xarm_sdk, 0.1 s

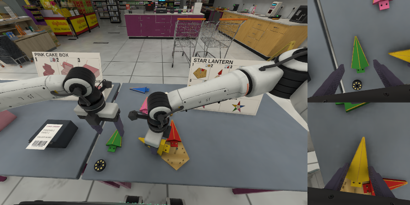R 338 -3 33, 0 0 -100, 95 -31 0, 62. L 364 201 86, 0 0 -100, -6 -100 0, 89. Base. Camera 151 4 497, 70 3 -72, 4 -100 0
right.set_servo_cartesian([338.1, -2.7, 33.4, 179.8, 0.1, 72.1])
right.set_gripper_position(409)
left.set_servo_cartesian([363.6, 201.1, 85.7, -180.0, 0.2, -3.7])
left.set_gripper_position(590)
base.move(0.0, 0.0, 0.0)

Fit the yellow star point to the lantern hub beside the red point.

right.set_servo_cartesian([339.1, -3.2, 28.4, 179.8, 0.1, 71.7])
right.set_gripper_position(379)
